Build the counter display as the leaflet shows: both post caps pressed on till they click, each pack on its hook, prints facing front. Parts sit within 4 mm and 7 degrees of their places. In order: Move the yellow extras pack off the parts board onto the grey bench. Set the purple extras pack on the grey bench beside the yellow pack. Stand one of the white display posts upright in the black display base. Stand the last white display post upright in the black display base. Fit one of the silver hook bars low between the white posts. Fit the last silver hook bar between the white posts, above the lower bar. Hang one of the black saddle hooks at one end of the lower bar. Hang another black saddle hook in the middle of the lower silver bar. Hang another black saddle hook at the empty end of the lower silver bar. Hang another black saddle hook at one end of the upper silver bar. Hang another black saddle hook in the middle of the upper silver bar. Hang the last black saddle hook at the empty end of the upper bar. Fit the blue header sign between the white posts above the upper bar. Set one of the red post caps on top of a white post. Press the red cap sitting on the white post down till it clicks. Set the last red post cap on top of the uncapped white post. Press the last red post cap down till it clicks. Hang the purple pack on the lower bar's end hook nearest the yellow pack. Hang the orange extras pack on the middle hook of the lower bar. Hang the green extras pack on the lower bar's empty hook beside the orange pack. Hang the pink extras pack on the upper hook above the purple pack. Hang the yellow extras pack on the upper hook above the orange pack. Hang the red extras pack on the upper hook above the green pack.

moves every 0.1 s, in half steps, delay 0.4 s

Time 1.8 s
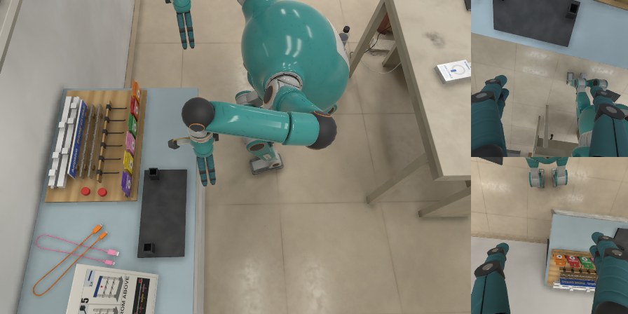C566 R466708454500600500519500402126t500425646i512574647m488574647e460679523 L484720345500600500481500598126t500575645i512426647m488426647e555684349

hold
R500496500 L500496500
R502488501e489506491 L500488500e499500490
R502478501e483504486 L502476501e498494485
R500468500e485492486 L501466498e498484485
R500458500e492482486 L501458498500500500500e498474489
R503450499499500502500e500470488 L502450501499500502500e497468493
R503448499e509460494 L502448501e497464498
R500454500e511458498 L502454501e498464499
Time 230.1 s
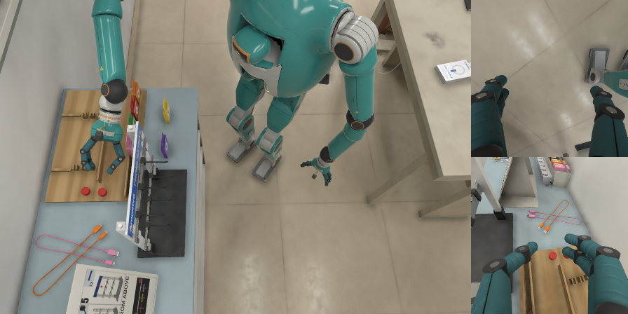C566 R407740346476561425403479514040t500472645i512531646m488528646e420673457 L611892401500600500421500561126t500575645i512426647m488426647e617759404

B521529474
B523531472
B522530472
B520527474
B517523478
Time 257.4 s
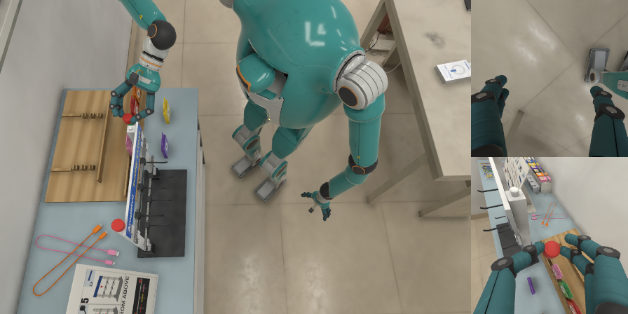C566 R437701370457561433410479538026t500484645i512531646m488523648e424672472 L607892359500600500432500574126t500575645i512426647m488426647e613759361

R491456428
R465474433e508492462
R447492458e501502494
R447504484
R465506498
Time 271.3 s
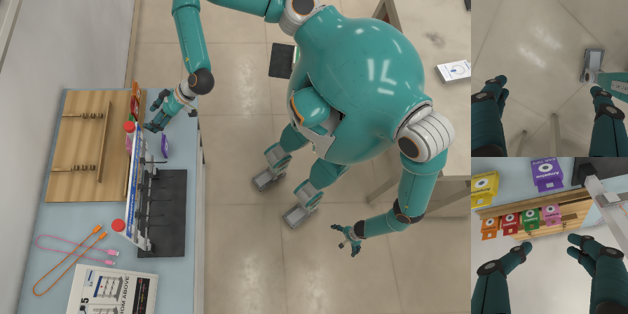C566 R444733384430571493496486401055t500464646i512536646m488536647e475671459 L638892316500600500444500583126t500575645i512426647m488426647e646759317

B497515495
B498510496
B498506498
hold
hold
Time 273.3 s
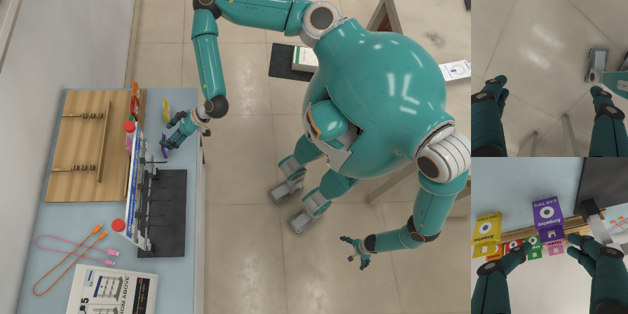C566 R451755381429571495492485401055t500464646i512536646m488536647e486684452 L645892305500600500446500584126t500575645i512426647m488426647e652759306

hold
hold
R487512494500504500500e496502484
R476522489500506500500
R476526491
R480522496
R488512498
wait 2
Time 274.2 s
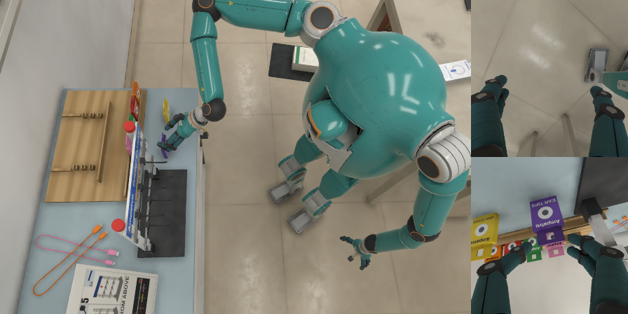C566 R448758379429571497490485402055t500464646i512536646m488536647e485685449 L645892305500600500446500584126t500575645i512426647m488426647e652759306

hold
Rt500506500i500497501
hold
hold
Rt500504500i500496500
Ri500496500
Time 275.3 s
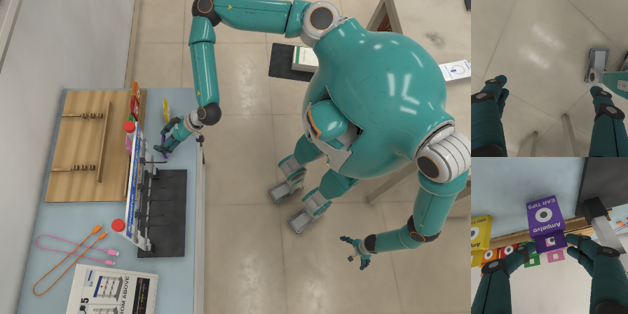C566 R446760379429571497490485402047t500470646i512532647m488536647e485686448 L645892305500600500446500584126t500575645i512426647m488426647e652759306

Rt500504499
Rt500505499
R500496500
R502478501
R505454497
R522442482
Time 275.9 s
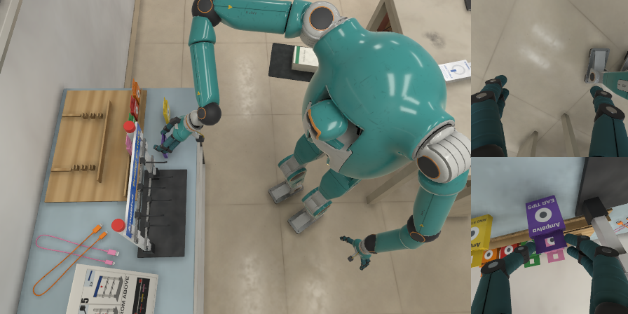C566 R446760379429571497490485402046t500470645i512531647m488536647e485686448 L645892305500600500446500584126t500575645i512426647m488426647e652759306

R539440466
R557454442501500498500e491484445
R565474423e491496418
R563490408e494510402
R553500405e499518398
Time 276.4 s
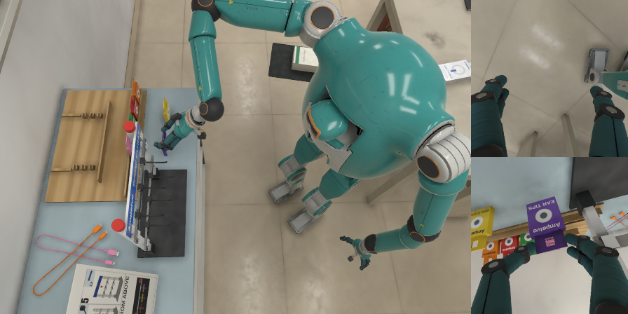C566 R450748375429570497490485402045t500471645i512531647m488536647e484681447 L645892305500600500446500584126t500575645i512426647m488426647e652759306

R542512402500498500500e506524395
R528520406e512526403
R499516435e511516441
R473510465
R473504486
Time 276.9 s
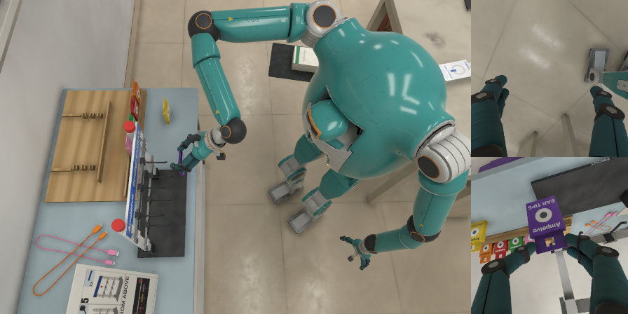C566 R466746351430571497490486402045t500471645i512531647m488536647e484684421 L645892305500600500446500584126t500575645i512426647m488426647e652759306

R490502497
hold
hold
hold
R486500504
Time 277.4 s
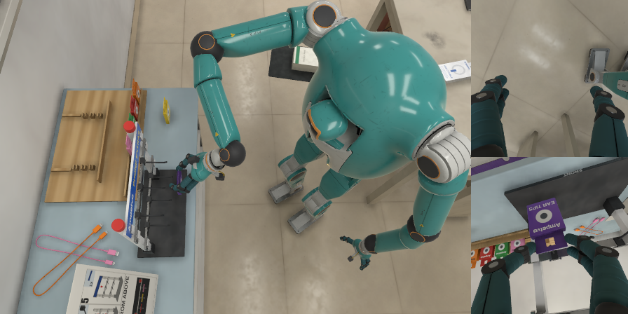C566 R463749342430571497490486402045t500471645i512531647m488536647e486686413 L645892305500600500447500584126t500575645i512426647m488426647e652759306

R471500508
R465500504
R466500500
R465502500
R465504500
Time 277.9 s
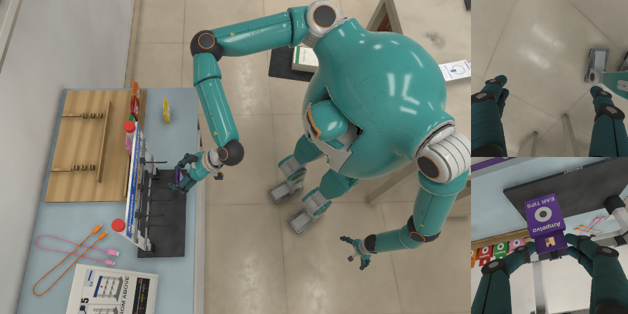C566 R460749342430571496490486402045t500471645i512531647m488536647e485686415 L645892305500600500446500584126t500575645i512426647m488426647e652759306

R479504500
R494504500
hold
hold
hold
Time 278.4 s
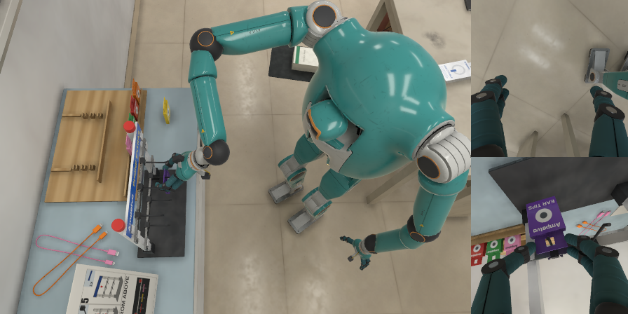C566 R451749342430571497490486402045t500471645i512531647m488536647e485686416 L645892305500600500446500584126t500575645i512426647m488426647e652759306

hold
hold
Rt500495500i500504500
hold
Rt500495501i500505501
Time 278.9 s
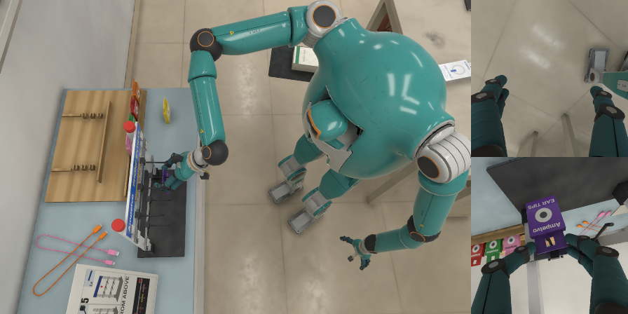C566 R451749342430571496490486402045t500471645i512531647m488536647e485687416 L645892305500600500446500584126t500575645i512426647m488426647e652759306

Rt500495500i500503500
Rt500498500
hold
hold
hold
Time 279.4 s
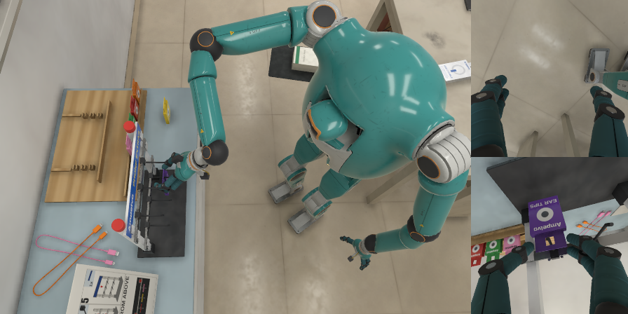C566 R451749342430571496490486402053t500466646i512536647m488536647e485687416 L645892305500600500446500584126t500575645i512426647m488426647e652759306

hold
R518480501
R534462506
R529460529
R512470558e492470554
R492480583
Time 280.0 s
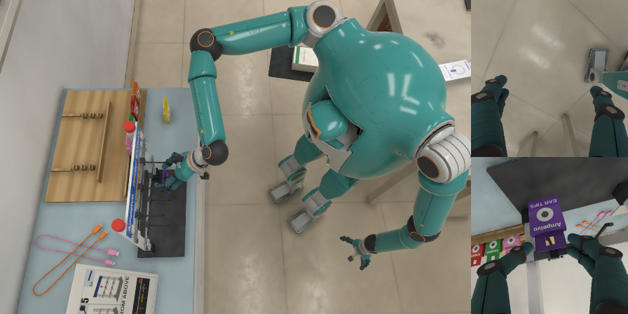C566 R452749342430571497490486401054t500464646i512536647m488536647e485686416 L645892305500600500446500584126t500575645i512426647m488426647e652759306

R477490598500500500500
R474498603
R472494602500498500500
R469496604e518474601
R467496603
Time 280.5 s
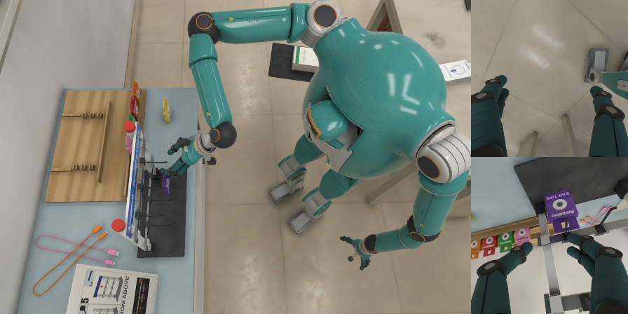C566 R455741357429571496491485402054t500464646i512536647m488536647e483679433 L645892305500600500447500584126t500575645i512426647m488426647e652759306

R466498599
R462500599
R456504598
R452506596
R451508596
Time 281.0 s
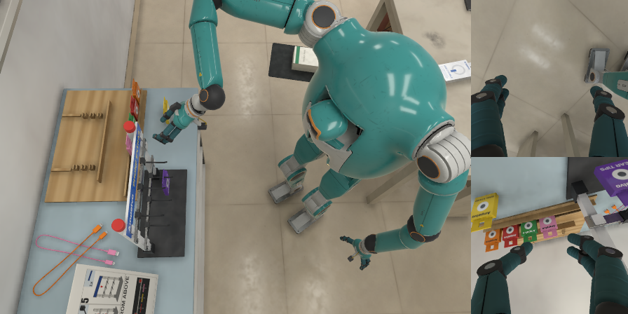C566 R447740385429571495492485401054t500464646i512536647m488536647e489674461 L645892305500600500446500584126t500575645i512426647m488426647e653759306

R449508593502498501500
R449508593
R450510591
R452518586e522488523
R457532573
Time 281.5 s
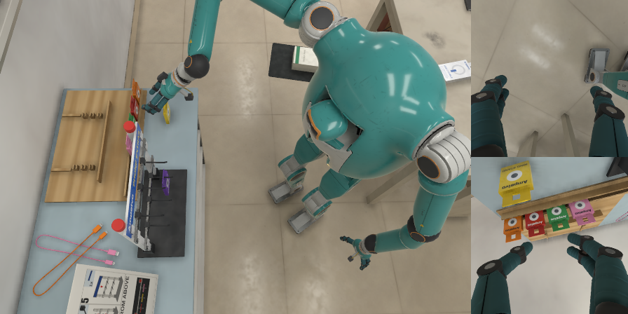C566 R434741411430571495492485401054t500464646i512536647m488536647e500670480 L645892305500600500446500584126t500575645i512426647m488426647e653759306

R470546543
R484554518
R493534502
R498512499
R501500498
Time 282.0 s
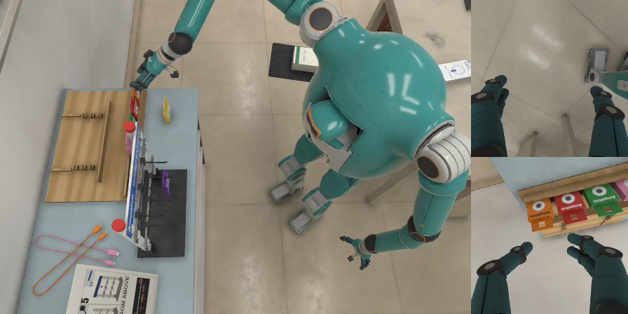C566 R421747433430571495492486401054t500464646i512536647m488536647e504669485 L645892305500600500446500584126t500575645i512426647m488426647e653759306

hold
hold
hold
hold
hold
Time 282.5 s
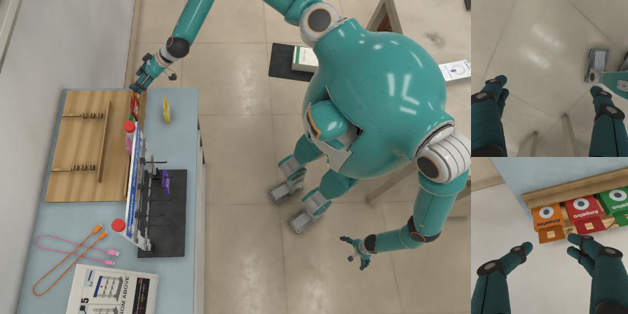C566 R420753434430571495493486401054t500464646i512536647m488536647e503671484 L645892305500600500446500584126t500575645i512426647m488426647e653759306

hold
R500498500
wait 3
R491512495
R479522492498502501500
R477526493
R480520498
R490512499
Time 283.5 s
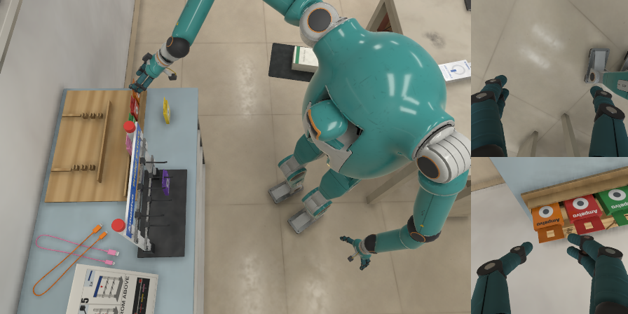C566 R420753434429571495493486401054t500464646i512536647m488536647e502672483 L645892305500600500446500584126t500575645i512426647m488426647e653759306

hold
R500500500
hold
Rt500505500i500496500
hold
